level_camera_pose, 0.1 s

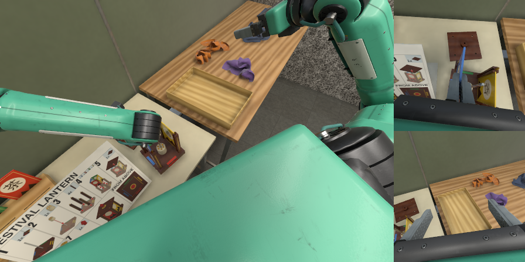R 159 207 482, -40 53 75, 79 -22 57, 110. L -222 500 314, -45 78 43, 70 0 72, 3. Base. Camera 799, 0 84 54, 100 0 0
R540552371460553575579478557110 L445625329455578543570500572003 B500500500

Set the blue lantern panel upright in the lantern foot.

L445635328456579543570500572000
